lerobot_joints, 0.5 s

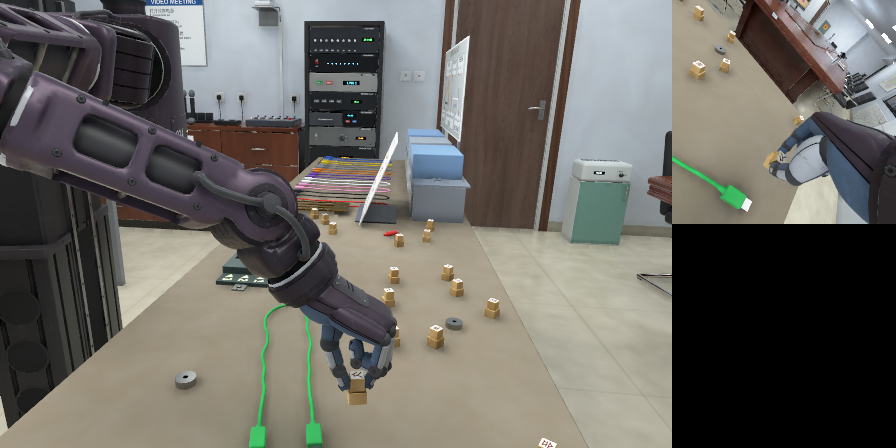R joints 78 103 -107 116 56 -30 35, 354 -427 82, 0 0 -100, 100 -4 0, 4, tips 13 27 105, 13 50 105, 5 37 57, -9 34 51, -18 33 46. Torso joints 673. Base. Camera 280 -824 359, 12 95 -28, 99 -12 1
{"j1.pos": 78.1, "j2.pos": 102.6, "j3.pos": -107.2, "j4.pos": 116.2, "j5.pos": 56.1, "j6.pos": -29.5, "j7.pos": 34.6, "grip.pos": 4, "thumb_x.pos": 12.5, "thumb_y.pos": 27.3, "thumb_z.pos": 104.5, "index_x.pos": 13.2, "index_y.pos": 49.9, "index_z.pos": 105.2, "middle_x.pos": 5.3, "middle_y.pos": 37.0, "middle_z.pos": 57.4, "ring_x.pos": -8.7, "ring_y.pos": 33.9, "ring_z.pos": 51.2, "little_x.pos": -17.8, "little_y.pos": 33.0, "little_z.pos": 46.4, "t1.pos": 673.2, "forward.pos": 0.0, "left.pos": 0.0, "turn_left.pos": 0.0}

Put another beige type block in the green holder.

{"j1.pos": 69.3, "j2.pos": 101.6, "j3.pos": -99.8, "j4.pos": 128.7, "j5.pos": 77.6, "j6.pos": -27.1, "j7.pos": -6.1, "grip.pos": 0, "thumb_x.pos": 12.7, "thumb_y.pos": 33.7, "thumb_z.pos": 102.4, "index_x.pos": 14.1, "index_y.pos": 44.4, "index_z.pos": 103.4, "middle_x.pos": 5.3, "middle_y.pos": 37.0, "middle_z.pos": 56.4, "ring_x.pos": -8.7, "ring_y.pos": 34.9, "ring_z.pos": 50.3, "little_x.pos": -17.8, "little_y.pos": 34.0, "little_z.pos": 45.5, "t1.pos": 673.5, "forward.pos": 0.0, "left.pos": 0.0, "turn_left.pos": 0.0}
